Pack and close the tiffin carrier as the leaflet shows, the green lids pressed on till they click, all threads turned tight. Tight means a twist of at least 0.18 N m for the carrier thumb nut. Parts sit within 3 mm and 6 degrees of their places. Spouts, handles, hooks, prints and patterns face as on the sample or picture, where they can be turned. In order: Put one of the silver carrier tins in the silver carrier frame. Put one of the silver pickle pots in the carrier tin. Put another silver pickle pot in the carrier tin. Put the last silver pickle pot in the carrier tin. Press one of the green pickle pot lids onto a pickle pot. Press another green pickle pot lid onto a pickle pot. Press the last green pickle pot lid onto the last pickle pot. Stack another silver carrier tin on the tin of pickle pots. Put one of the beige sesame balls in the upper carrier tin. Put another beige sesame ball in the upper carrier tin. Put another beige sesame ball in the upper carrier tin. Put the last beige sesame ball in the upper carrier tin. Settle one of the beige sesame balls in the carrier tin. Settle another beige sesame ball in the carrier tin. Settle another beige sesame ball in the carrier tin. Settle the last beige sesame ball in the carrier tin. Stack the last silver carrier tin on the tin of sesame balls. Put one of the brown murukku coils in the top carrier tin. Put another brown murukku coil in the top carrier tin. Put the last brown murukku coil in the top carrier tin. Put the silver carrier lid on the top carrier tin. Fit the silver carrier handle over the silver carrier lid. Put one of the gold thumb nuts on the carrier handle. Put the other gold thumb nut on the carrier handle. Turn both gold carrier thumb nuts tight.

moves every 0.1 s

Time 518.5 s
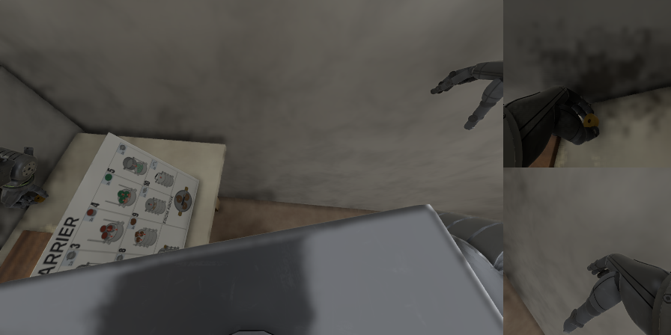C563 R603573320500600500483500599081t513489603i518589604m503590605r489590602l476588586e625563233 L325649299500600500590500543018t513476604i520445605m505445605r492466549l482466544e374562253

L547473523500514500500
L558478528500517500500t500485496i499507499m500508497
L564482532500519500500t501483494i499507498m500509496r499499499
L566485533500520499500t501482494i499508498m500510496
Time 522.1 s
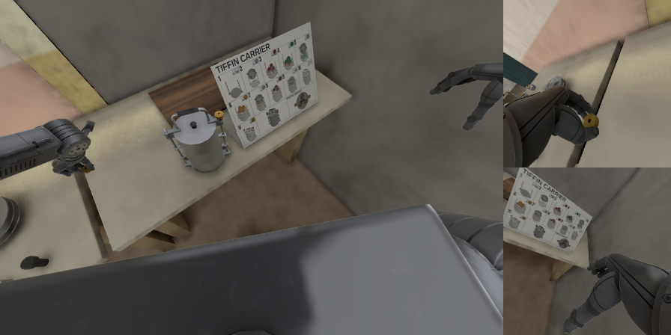C563 R603573320500600500483500599081t513489603i518589604m503590605r489590602l476588586e625563234 L365638319500600500600500502018t513476604i520445605m505445605r491464547l482465543e374556255

B454504555
B461503546
B468503538
B476502528
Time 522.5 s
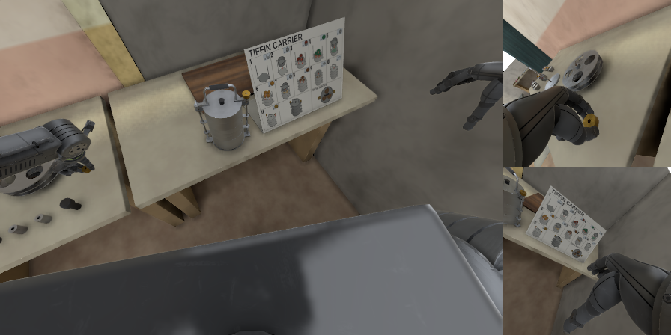C563 R603573320500600500483500599081t513489603i518589604m503590605r489590602l476588586e625563234 L365638319500600500600500502018t513476604i519445605m505445605r491464547l482465543e374556256

B485502518
B493501508
hold
hold
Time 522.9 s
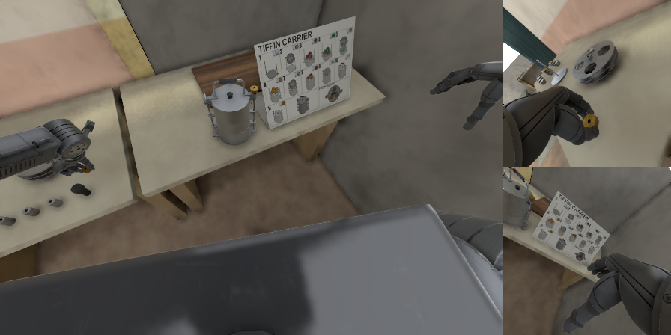C563 R602574320500600500483500599081t513489603i518589604m503590605r489590602l476588586e625563234 L365638319500600500600500502018t513476604i519445605m505445605r491464547l482465543e374556256

hold
hold
hold
hold
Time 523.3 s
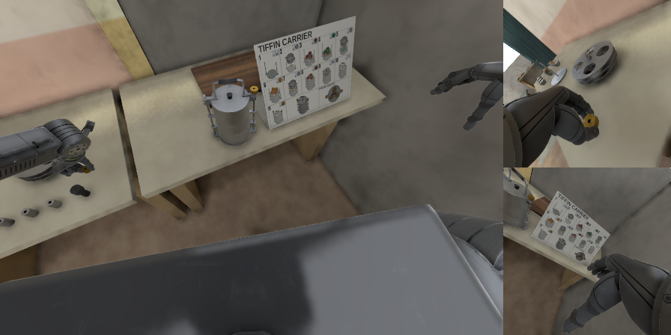C563 R603574320500600500483500599081t513489603i518589604m503590605r489590602l476588586e625563233 L365638319500600500600500502018t513476604i519445605m505445605r491464547l482465543e374556255

hold
hold
L504492502500501500500
L509485507500503500500
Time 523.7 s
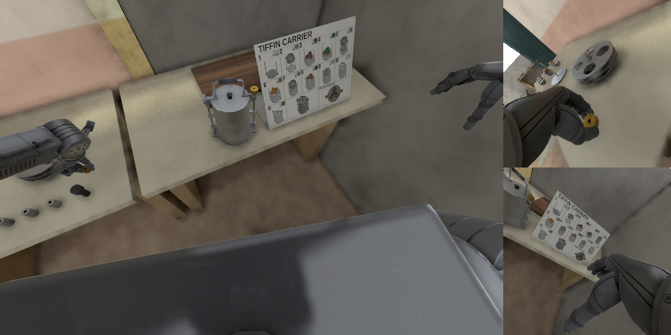C563 R602574320500600500483500599081t513489603i518589604m503590605r489590602l476588586e625563233 L365637319500600499600500502018t513476604i519445605m505445605r491464547l482465543e374556255

L522479518500507500500e504489513
L534478529500512500500e508487522
L545477538500515500500e513485533
Re500498501 L550477543500517500500e518481538
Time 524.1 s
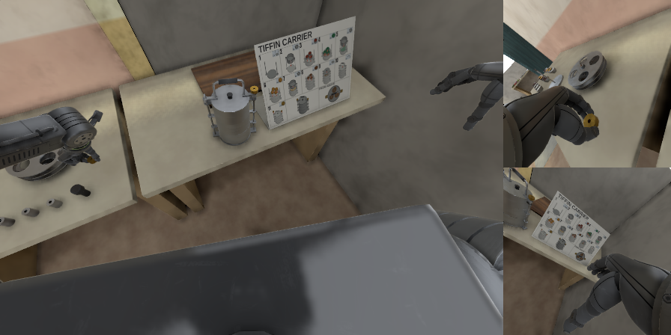C563 R602574320500600500483500599081t513489603i518589604m503590605r489590602l476588586e625563233 L373631326500600500600500493018t513476604i519445605m505445605r491464547l482465543e376553260

L553477545500518500500e522481542
L554477546500519500500e525478542
L554476546500519500500e529478543
L555476546501519500500e530481540
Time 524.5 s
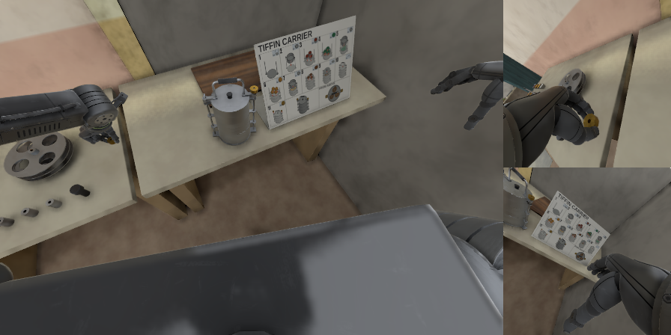C563 R602573320500600500483500599081t513489603i518589604m503590605r489590602l476588586e625563233 L390624340500600499596500474018t513476604i519445605m505445605r491464547l482465543e382547272

L555476544501519500500e529485535
L558476542501519499500e530488533
L560476537500519499500e531488531
L563475532500519499500e535480530
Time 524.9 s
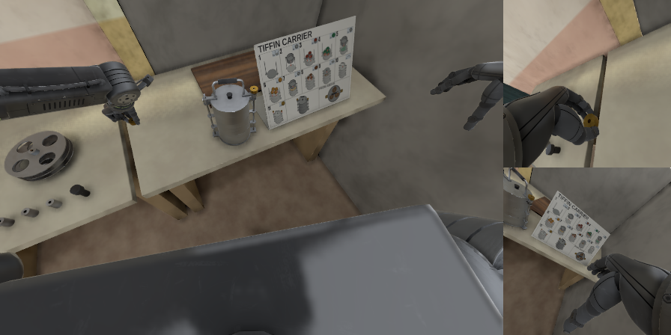C563 R602574320500600500483500599081t513489603i518589604m503590605r489590602l476588586e625563233 L407617353500600500589500455018t513476604i519445605m505445605r491464547l482465543e392542283

L566475525500519500500e535480527
L568474520501519500500e534479523
L569474515501519500500
L569475513500519499500e535481519
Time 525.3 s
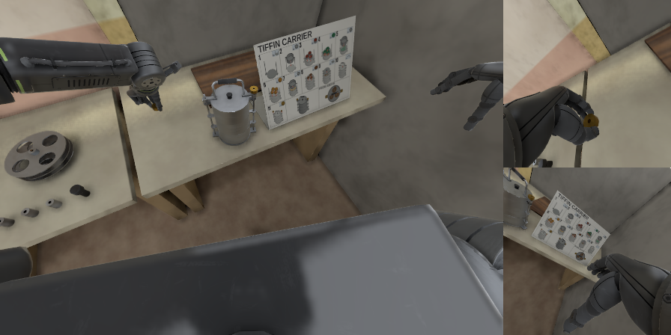C563 R602574320500600500483500599081t513489603i518589604m503590605r489590602l476588586e624563232 L427610360499600500579500438018t513476604i519445605m505445605r491464547l482465543e402536291

L569475512500519499500e538479518
L569475512500519499500e540480517
L567475512501518500500t501487497i500506498e539485516
L562478511501517500500e536491514
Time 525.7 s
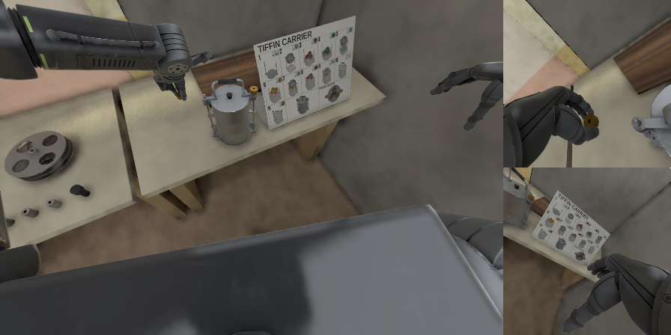C563 R602574320500600500483500599081t513489603i518589604m503590605r489590602l476588586e624563233 L448602365500600500565500424018t513476604i519445605m505445605r491464547l482465543e414530296

L547485508500513500500
L531494505500509499500
L517499502500505499500
L509502500
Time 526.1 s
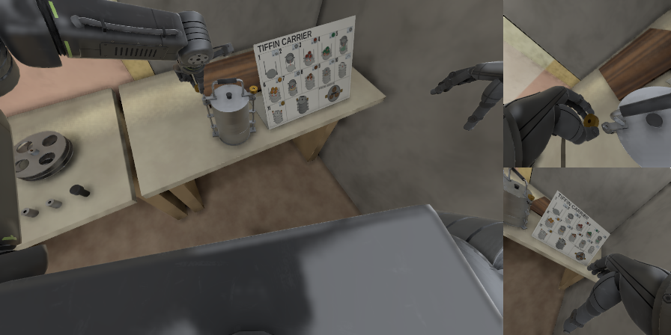C563 R602574320500600500483500599081t513489603i518589604m503590605r489590602l476588586e624563233 L460599367500600500556500417018t513476605i520446605m505445605r491464547l482465543e420529298

hold
L503501499
hold
hold
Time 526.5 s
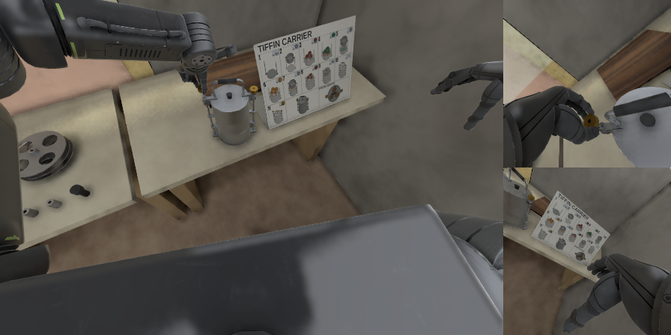C563 R602574320500600500483500599081t513489603i518589604m503590605r489590602l476588586e624563233 L462600367500600500555500416018t513476605i520446605m505445605r491464547l482465543e421530299

L500500499500501500500
hold
hold
hold
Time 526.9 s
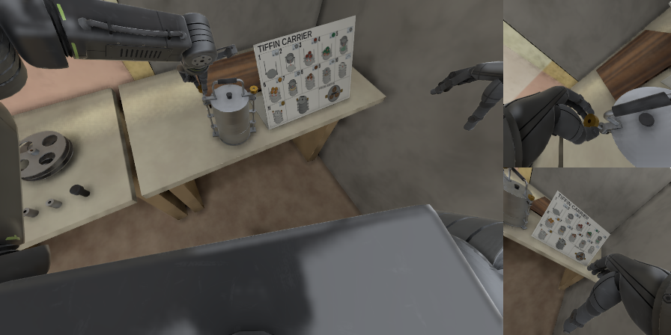C563 R602574320500600500483500599081t513489603i518589604m503590605r489590602l476588586e624563233 L462600367500600500554500416018t513476605i520446605m505445605r491464547l482465543e421530299

hold
hold
L498499498
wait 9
L499502498
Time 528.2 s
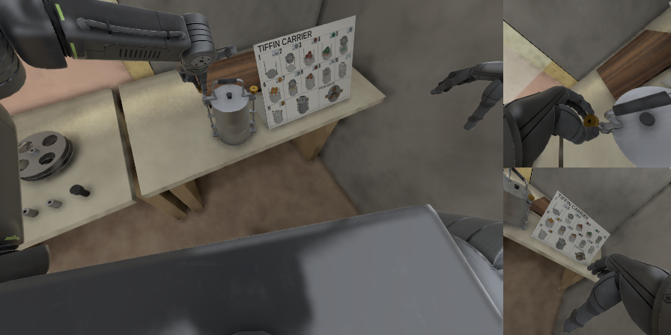C563 R602574320500600500483500599081t513489603i518589604m503590605r489590602l476588586e624563233 L462600367500600500554500416018t513476605i520446605m505445605r491464547l482465543e421530299

L500505498
L500508498
L500509498
L499509499
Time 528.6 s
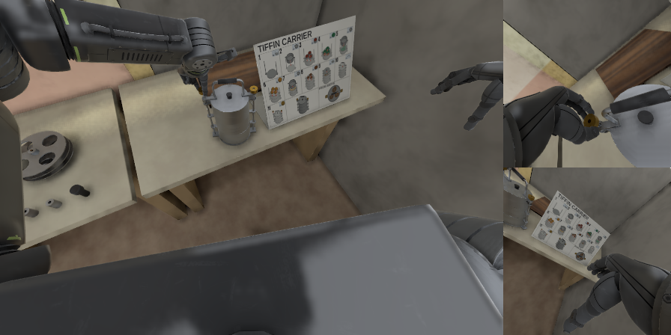C563 R602574320500600500483500599081t513489603i518589604m503590605r489590602l476588586e624563233 L462602367500600500554500416018t513476605i520446605m505445605r491464547l482465543e421531299

L499508499
Lt502487496m500507498
hold
hold
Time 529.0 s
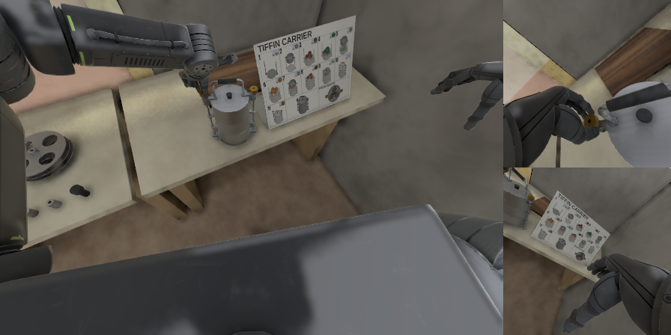C563 R602574320500600500483500599081t513489603i518589604m503590605r489590602l476588586e624563233 L462604367500600500554500416018t513476605i520446605m506445605r491464547l482465543e421532300

hold
L499502498
L499505498
hold
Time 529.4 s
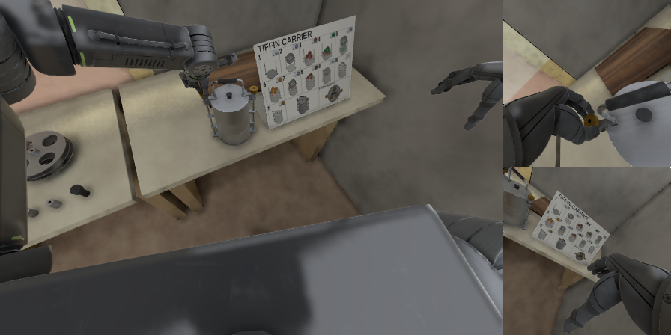C563 R602574320500600500483500599081t513489603i518589604m503590605r489590602l476588586e624563233 L462605367500600500554500416018t513476604i520446605m506445606r491464547l482465543e421533300

L499503499
hold
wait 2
Rr500499500
Ri501500500m501500500r500483501l501493503
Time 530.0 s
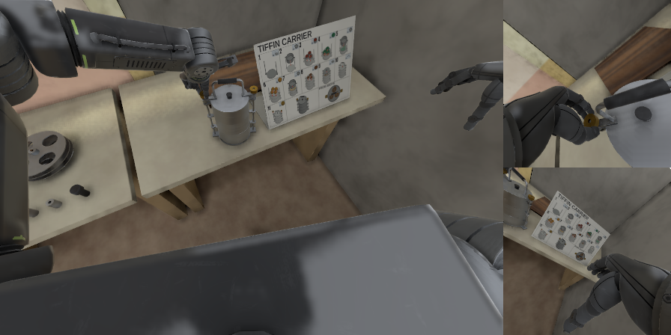C563 R602574320500600500483500599081t513489603i518589604m503590605r489590602l476588586e624563233 L462605367500600500554500416018t513476605i520446605m506445605r491464547l482465543e421533300

Ri502500500r501456489l503469505
Rm502500500r502446464l506449489
Rr502462455l505453465
Rr501486464l504475460
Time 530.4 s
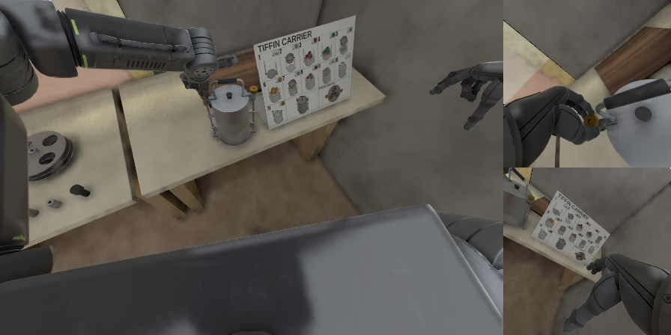C563 R602574320500600500483500599081t513490603i520589604m505590605r491535572l481537577e624563233 L462605367500600500554500416018t513476605i520446605m506445605r491464547l482465543e421533300

Rl501495474
Rr500500496l500501491
Rr500500498 Lt501486496
Rl500500499 Lt501484495i498507498m499508497
R498501500500500501500r500500499l500500499 Lt502482494i498508498
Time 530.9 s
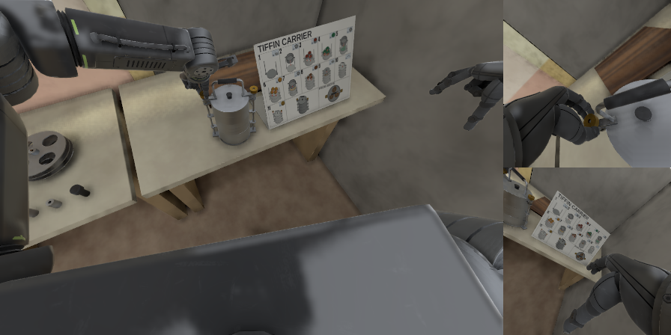C563 R602574320500600500483500599081t513489603i520589604m505590605r491534555l482533551e624563233 L462605367500600500554500416018t513476604i520446605m505446605r491464547l482465543e421533300

R496503502500499503500e500506503 Lt502481494m499509497
R493506504500499504500e499510507
R490509506501498506500e498516509
R487512509501498508500e498518510
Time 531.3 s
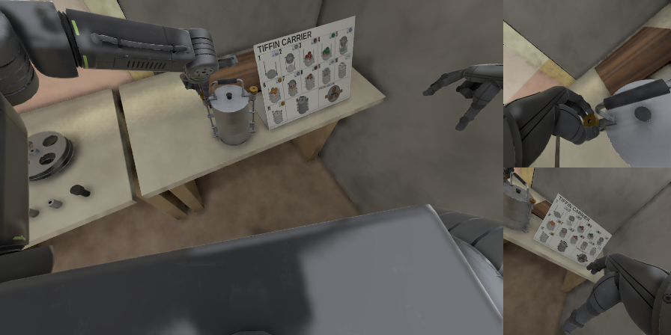C563 R600576321496600500482499598081t513489603i520589604m505590605r491534555l482533550e624566234 L462606367500600500554500416018t513476604i519446605m505446605r491464547l482465543e421533300

R484514511501497509500e497521514 Lt501487497i500505499m500506498
R480516514501496511500e497521515 Lt501485495i499506498m500507497
R475516517501495512500e496524520 Lt501483495i499507498m500508497
R469517520501494513500e495525523 Lt501481494i499508498m500509497
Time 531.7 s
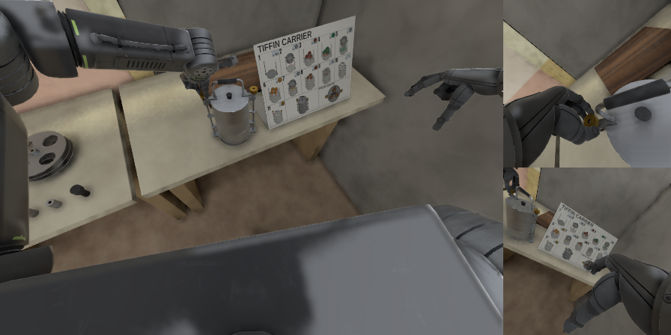C563 R594581326484599500478496598081t513489603i520589604m505590605r491534555l482533550e623572238 L462605367500600500554500416018t513476605i520446605m505446605r491464547l482465543e421533300

R463516522501493513500e493526529
R457515525501491513500e492525533
R452513526502490513500e490524537
R447510527502488512500e489521541
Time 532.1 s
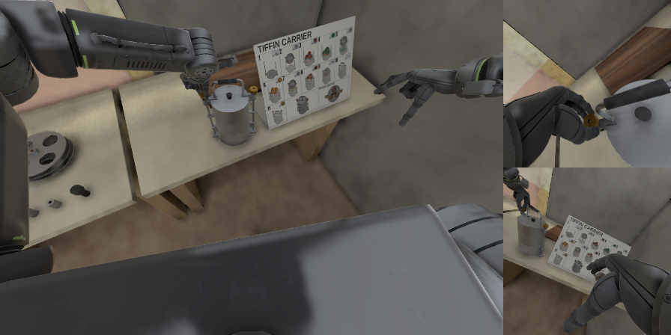C563 R581586334471596499470492595081t513489603i520589604m505590605r491534555l482533550e621579248 L462606367500600500554500416018t513476605i520446605m505446606r491464547l482465543e421533300

R442507527502487511500e488518545
R437504527502486509500e487514548
R435501525502485508500e485509551
R433498523502484506500e485503552
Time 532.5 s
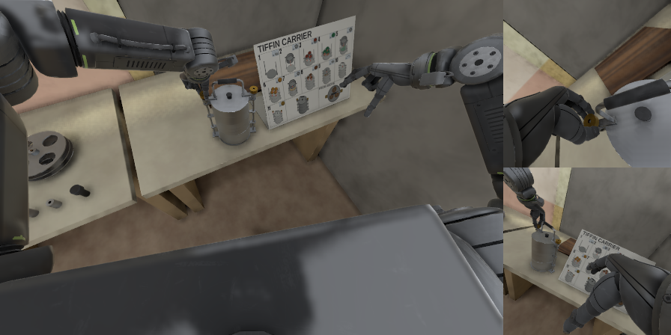C563 R563587342462593495457487590081t513489603i520589604m505590605r491534555l482533550e618584261 L462605367500600500554500416018t513476605i520446605m505446606r491464547l482465543e421533300

R433495520502484503500e484497552
R435494518503484501500e484491551
R438493515503485498500e484485550
R443493513504486497500e485480546
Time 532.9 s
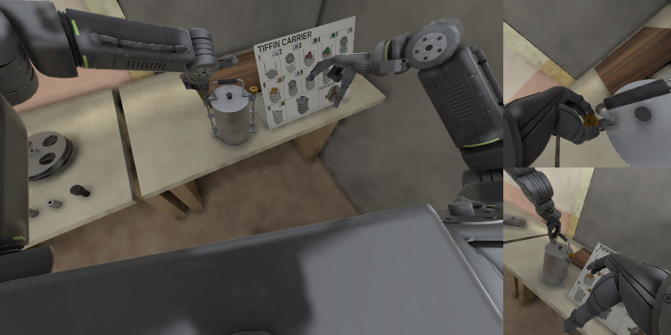C563 R544586348463593491443485581081t513489603i520589604m505590605r491534555l482533550e613582277 L462606367500600500554500416018t513476605i520446605m505446606r491464547l482465543e421533300

R449493511504488494500e487474543
R456494510504489493500e488470538
R464495509504491491500e489466534
R471496509504492490500e491463529
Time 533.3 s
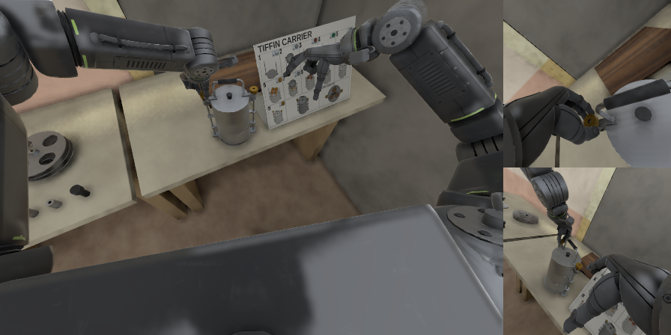C563 R531585351472595490433488573081t513489603i520589604m505590605r491534555l482533550e610574289 L462606367500600500554500416018t513476605i520446605m505446606r491464547l482465543e422533300

R479497509505494489500e492463524
R486497509505496488500e493463520
R492498509505498488500e495465515
R497498509504499489500e494466513
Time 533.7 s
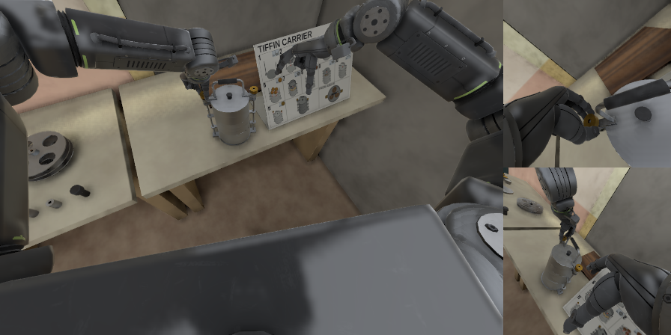C563 R527584354484599494428493569081t513489603i520589604m505590605r491534555l482533550e608562296 L462605367500600500554500416018t513476605i520446605m505446606r491464547l482465543e422533300

R501498510504500489500e495468510
R505498510504501490500e498470506
R507498509504501491500e498475505
R508497508504502493500e499478502 Le501502501
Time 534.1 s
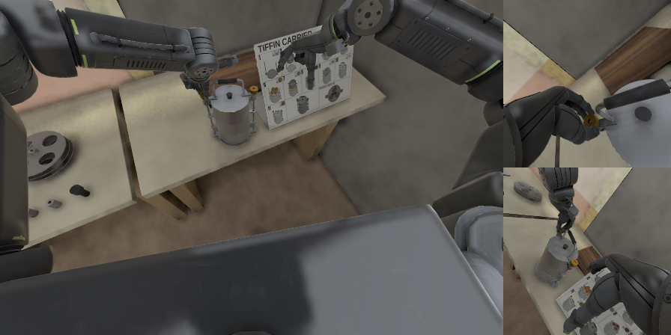C563 R528584358494600497428498570081t513489603i520589604m505590605r491534555l482533550e607553298 L463605367500600500554500416018t513476605i520446605m505446606r491464547l482465543e422533300

R508497506503502494500e499482501 Le501502501
R507497505502502495500e499485501
R505498503e498488501 Lt500482494
Re500493500
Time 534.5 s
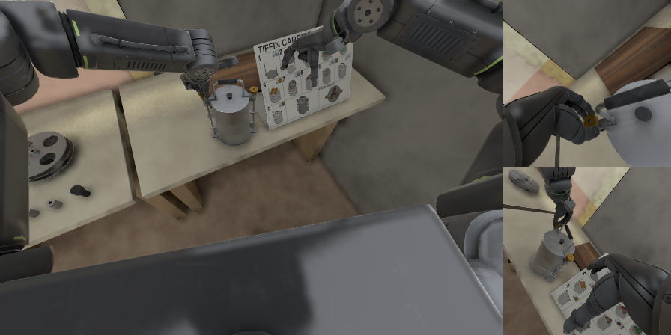C563 R531584360499600499429500571081t513489603i520589604m505590605r491534555l482533550e607548298 L463606367500600500554500416018t513476605i520446605m505446606r491464547l482465543e422533300

Lt499484495i499507498m500507497
R500499499501500499500 Lt500483494m500508496
R499499499 Lt500482494i498508497m500509496
hold
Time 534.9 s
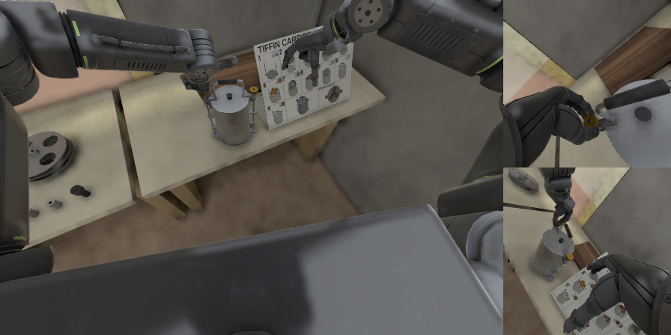C563 R531584360500600500429500571081t513489603i520589604m505590605r491534555l482533550e607548298 L462606367500600500554500416018t513476604i520446605m506446605r491464547l482465543e422533300

hold
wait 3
R498498497
hold
hold
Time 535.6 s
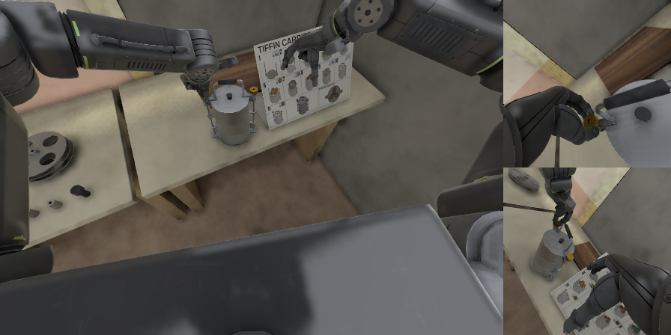C563 R531584360500600500429500571081t513489603i520589604m505590605r491534555l482533550e607547298 L462606366500600500554500416018t513476604i519446605m506446605r491464547l482465543e422533300

hold
hold
R492503502500499500500t500504501i500493501m500496500 Lt500489497i500505499m500505498
R483507505500498500500t500510501i500487501m500490500 Lt500498500i500501500m500501500
R470514511500496500500t500511501i500486501m500488500 Lt500501500i500499500m500499500
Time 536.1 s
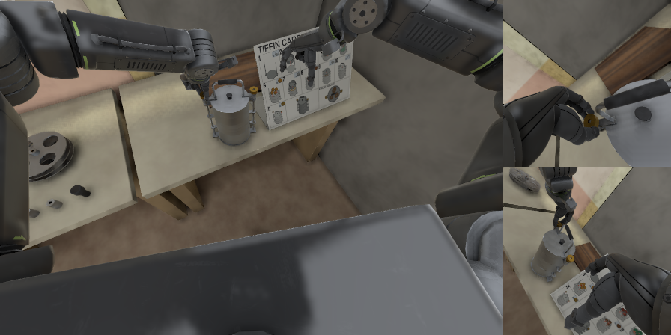C563 R528585361500600500429500570073t513496604i520579606m505583605r491534555l482533550e606548299 L462606367500600500554500416020t513477605i520445605m506445605r491464547l482465543e422533300

R459520515500494500500t500513500i500488500m500488500 Lt500502500i499499500m500499500
R450525519500493500500t500512500i500489500m500488500 Lt500502500i499498500m500498500
R445527521500492500500t500512500i500489500m500488500 L499500499500499500500t500502500i500497500m500497500
R444528521500492500500t500513500i500490500m500488500 L499500498500496500500t500504500i500494500m500495500r500500501l500500501
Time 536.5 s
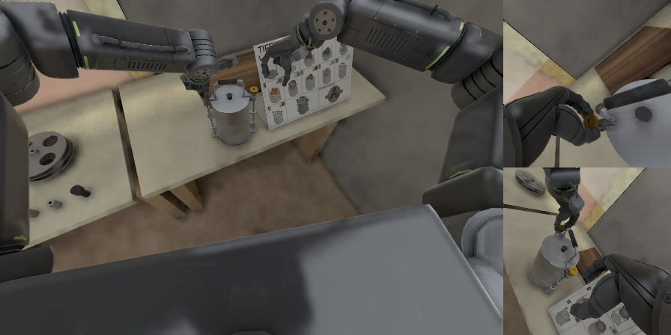C563 R514592367500600499424501565045t513510605i520566606m505569605r491534555l482533550e596550308 L462606366500600500555500416025t513480605i519443605m506442605r491464547l482465543e422533300

R448526519501492500500t500505500i500495500m500495500 L499500498501493500500i501496500r500503503l501502502
R460523513501494500500t500503500i500497500m500495500e463509520 L499500498501491500500r500502505l500501504e506503502
R475518508m500499500 L499499499501491500500r500501503l500501503
R487513503t500506499i500495499m500496499l500500499 L500499499500493500500r500500502
